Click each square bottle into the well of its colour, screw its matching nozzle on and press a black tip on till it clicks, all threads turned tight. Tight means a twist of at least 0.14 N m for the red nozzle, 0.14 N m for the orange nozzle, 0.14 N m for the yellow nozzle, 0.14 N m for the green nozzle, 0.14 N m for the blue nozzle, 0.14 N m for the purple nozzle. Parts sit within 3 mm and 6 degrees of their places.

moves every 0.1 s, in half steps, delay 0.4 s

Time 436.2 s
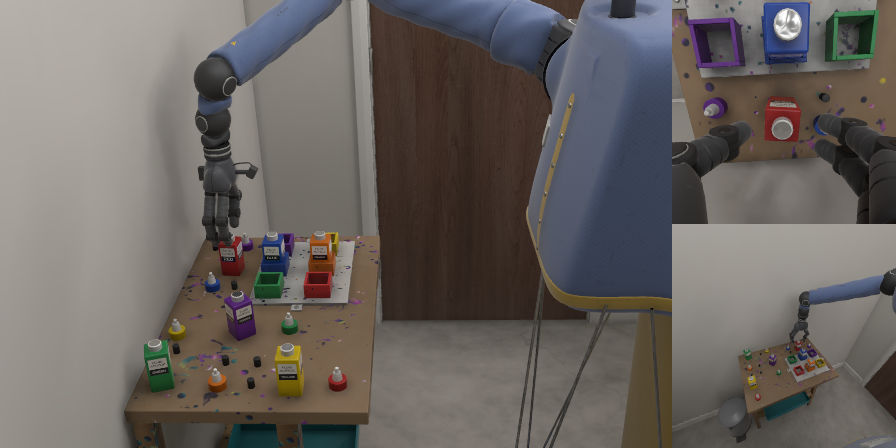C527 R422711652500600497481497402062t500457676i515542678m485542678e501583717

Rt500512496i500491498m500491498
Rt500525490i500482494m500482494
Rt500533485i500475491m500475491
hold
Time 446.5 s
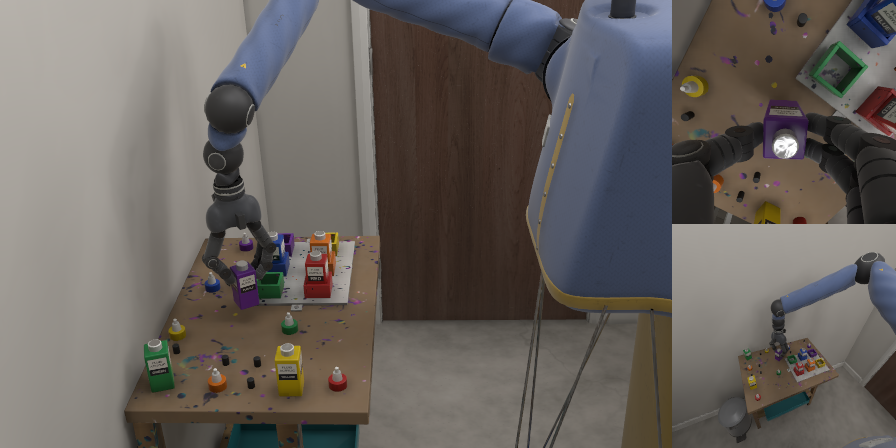C527 R437704605502600501590498544036t500471675i515529677m485529678e489566687

R518450589502520499500e555480571
R519458591501522497500e554488569
R518468593499522498500e554496569
R519484597502522499500e552506569
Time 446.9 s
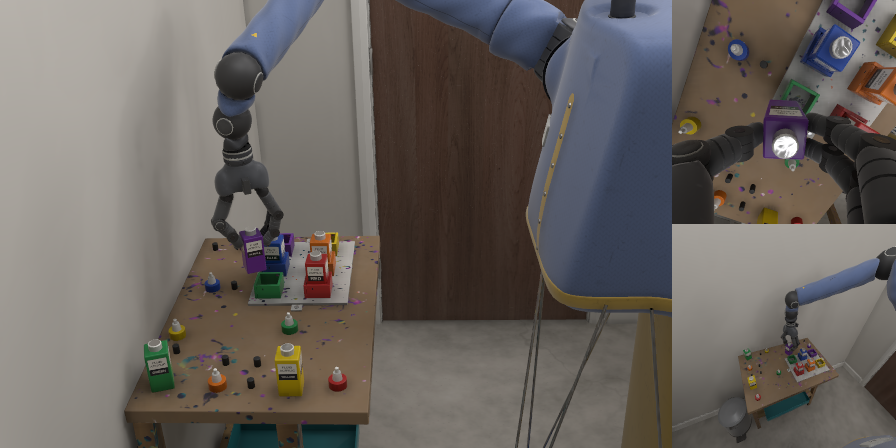C527 R440696622503600500595497532036t500471675i515529678m485529678e497562700

R519496597502522499500e549514566
R518522589502520499500e538528559
R517546579502518499500
R515560567502516499500e520568555
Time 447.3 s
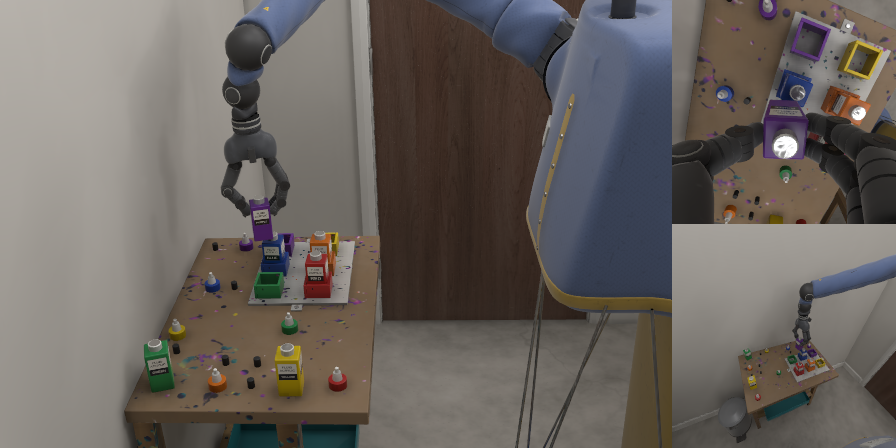C527 R444687644503600499599497515036t500471675i515529678m485529678e513559719

R512560555500512500500e517574551
R508550537500508500500
R506534519
R505520503502502499500
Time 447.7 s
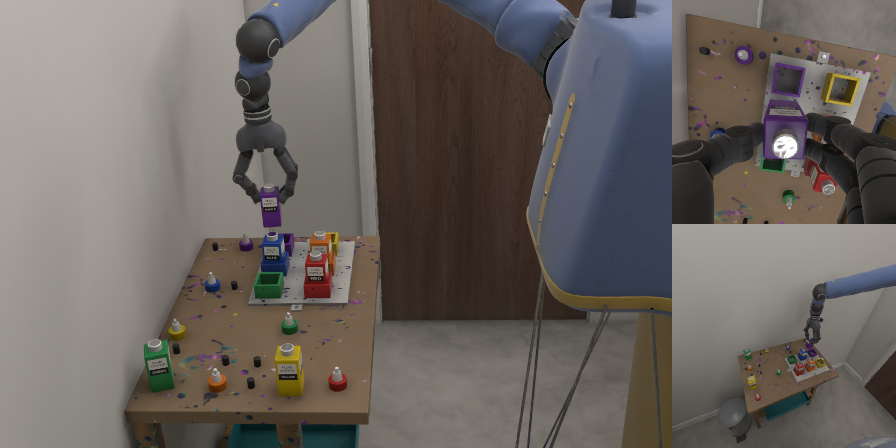C527 R448694663504600500600496500036t500471675i515529677m485529678e520567731

R504510499
R501504497
hold
hold
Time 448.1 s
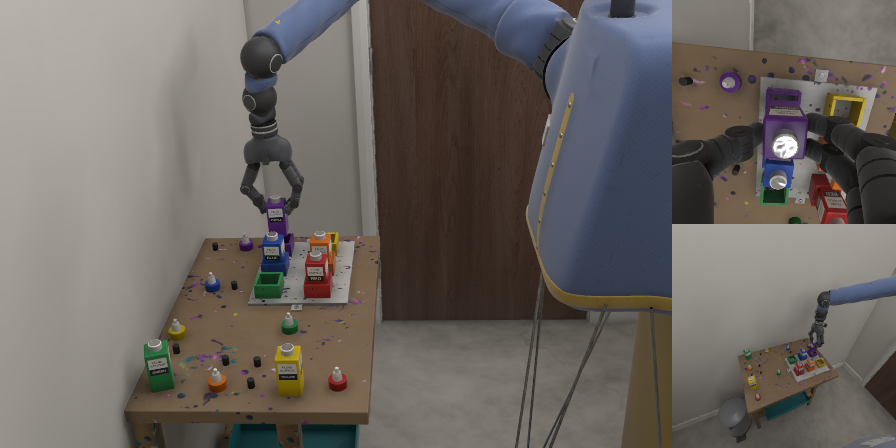C527 R449704670504600499600496495036t500470676i515529678m485529678e521575736

hold
R501496497501504502500
R501498497501506502500
R504504499
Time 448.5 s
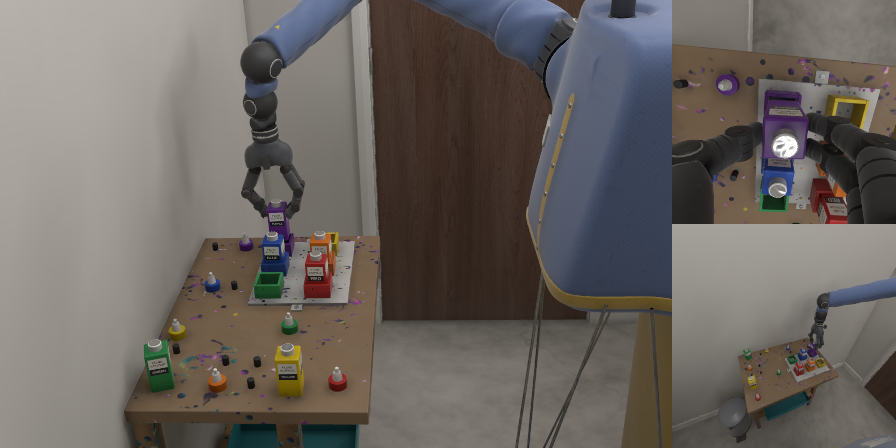C527 R449706670504600500600496495037t500470676i515530678m485529678e521576736

R504510499
R501516497503502501500
R501518497
R501522497500504500500
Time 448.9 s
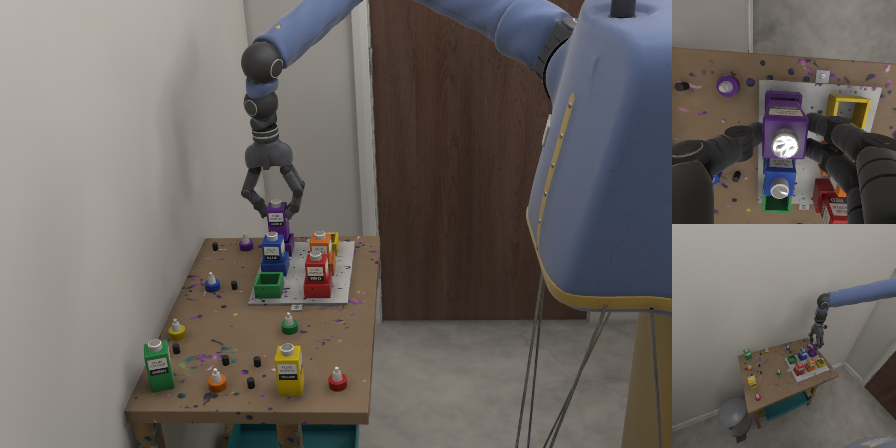C527 R449706670503600500600497492037t500470676i515530678m485529678e521576736

R503522497500506500500
R501522497500506500500
R501518497500504500500
R504518499
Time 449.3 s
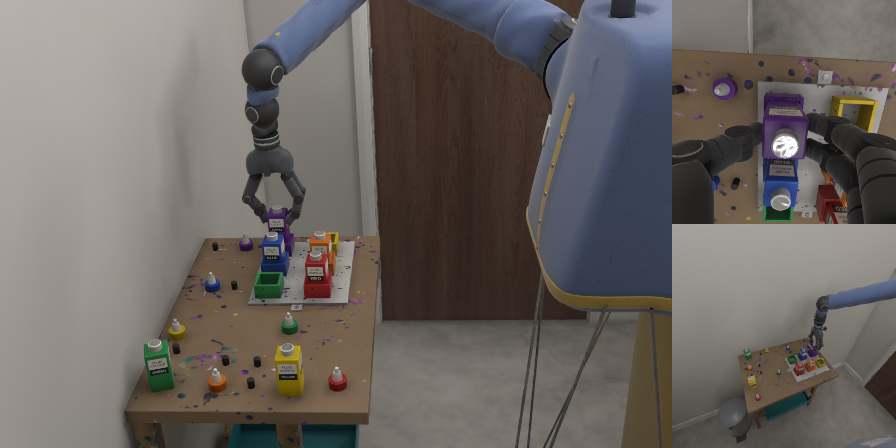C527 R449711671503600500599497490037t500470676i515530678m485529678e519579736

R504520499e499530509
R504524499e500538513
R504530501500502500500e496540508
Re498532507
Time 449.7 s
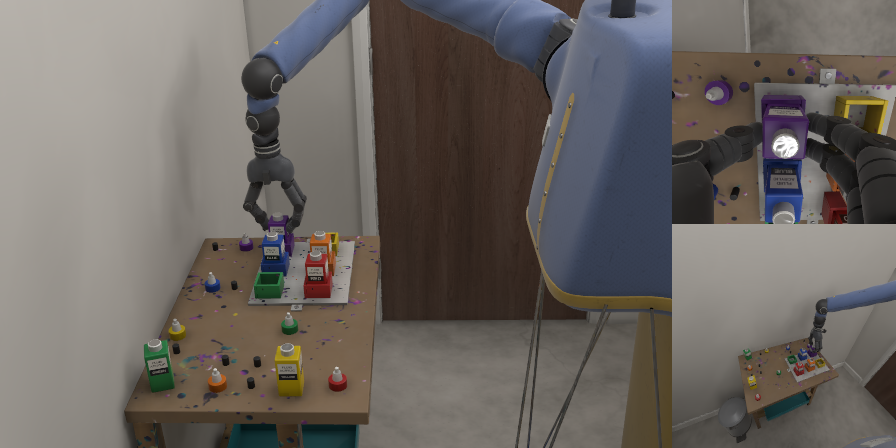C527 R449715671503600500599497488037t500470676i515530678m485530678e518581735

R504528501
hold
hold
R506520498t500525491i500479494m500478494
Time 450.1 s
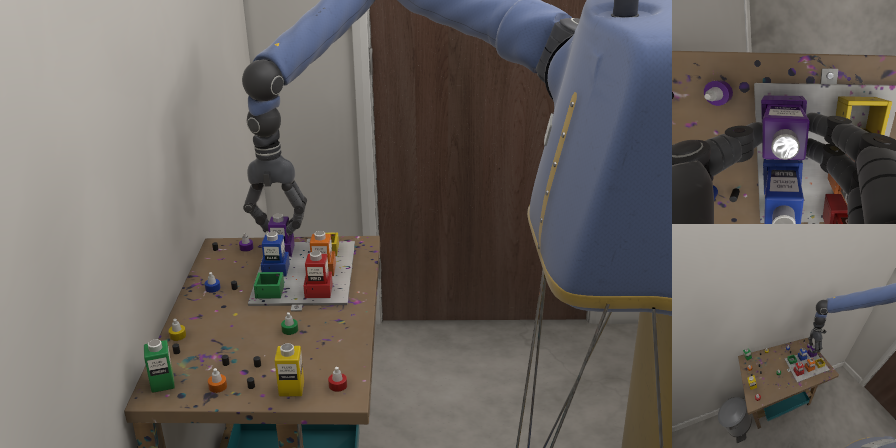C527 R449716671503600500599497488037t500471675i515530677m485530677e518586737

R504512499t500509498i500492499m500492499
R504504499t500499500i500501500m500501500
R503494497t500498500i500501500m500502500
R504480494t500497500i500502500m500502500
R504464492t500496500i500503500m500503500
